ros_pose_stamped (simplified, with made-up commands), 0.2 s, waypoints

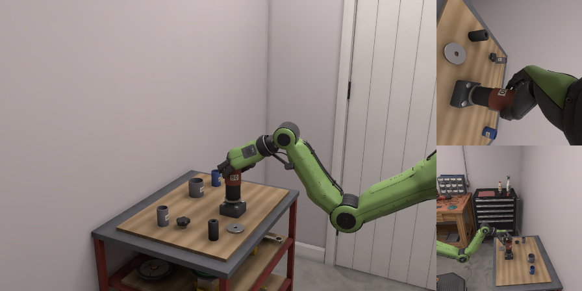R 696 -227 156, 48 -57 -67, 76 65 -1, 46, tips 14 15 125, 24 76 125, 6 76 126, -10 43 56. Base. Camera 362 970 647, 29 -91 -31, -95 -30 -1
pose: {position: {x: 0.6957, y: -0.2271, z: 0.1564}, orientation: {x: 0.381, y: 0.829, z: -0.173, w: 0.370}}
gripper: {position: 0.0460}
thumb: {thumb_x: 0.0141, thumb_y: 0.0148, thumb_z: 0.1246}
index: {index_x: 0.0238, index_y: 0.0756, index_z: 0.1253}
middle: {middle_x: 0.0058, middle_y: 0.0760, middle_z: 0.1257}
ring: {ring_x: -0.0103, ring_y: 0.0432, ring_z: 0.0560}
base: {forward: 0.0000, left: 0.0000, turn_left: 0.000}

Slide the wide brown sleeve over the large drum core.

pose: {position: {x: 0.6958, y: -0.2272, z: 0.1313}, orientation: {x: 0.381, y: 0.829, z: -0.173, w: 0.370}}
gripper: {position: 0.0314}
thumb: {thumb_x: 0.0143, thumb_y: 0.0298, thumb_z: 0.1226}
index: {index_x: 0.0226, index_y: 0.0687, index_z: 0.1244}
middle: {middle_x: 0.0056, middle_y: 0.0668, middle_z: 0.1235}
ring: {ring_x: -0.0102, ring_y: 0.0433, ring_z: 0.0560}
